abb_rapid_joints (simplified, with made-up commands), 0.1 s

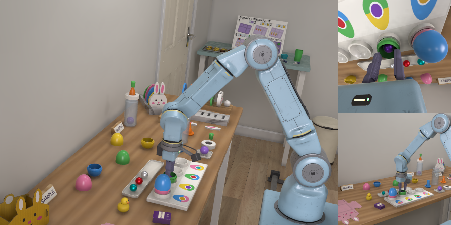R joints -6 28 10 114 -19 45 11, 499 109 61, 0 0 -100, 3 100 0, 30. Torso joints 478. Base. Camera 210 1391 750, 22 -91 -34, -96 -27 10
MoveAbsJ [-6.5,27.5,9.6,114.3,-18.9,44.8,10.5], v10, fine, tool0;
g_MoveTo 30.4;
Set_torso [478.4];
Set_base [0.0,0.0,0.0];

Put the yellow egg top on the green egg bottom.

Set_base [0.0,-0.2,0.0];
